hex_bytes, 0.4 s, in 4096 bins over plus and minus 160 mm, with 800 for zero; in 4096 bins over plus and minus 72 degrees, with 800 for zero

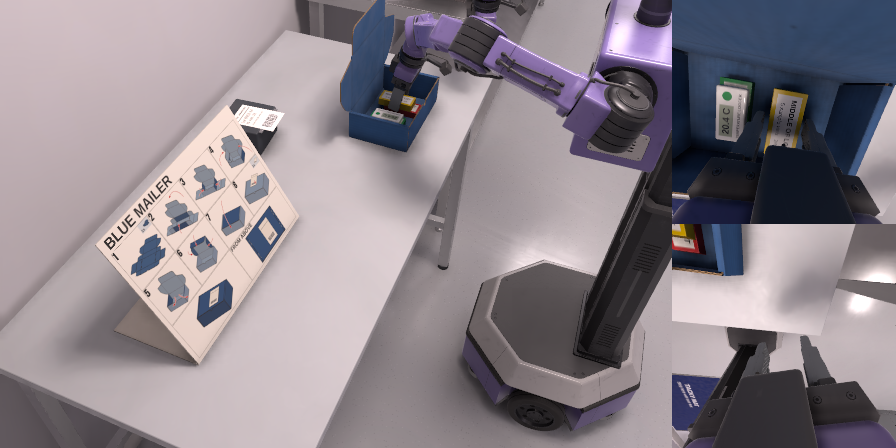R 374 937 1543, 3 100 -2, 11 2 99, 46. L 160 1021 1452, -19 98 8, 41 0 91, 55. Base. Camera 1060, 0 72 70, 100 0 0

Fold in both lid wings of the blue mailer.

B3F9D26448CD7F15BB82D8AE71D3E17CF7EB8B26A5800800800
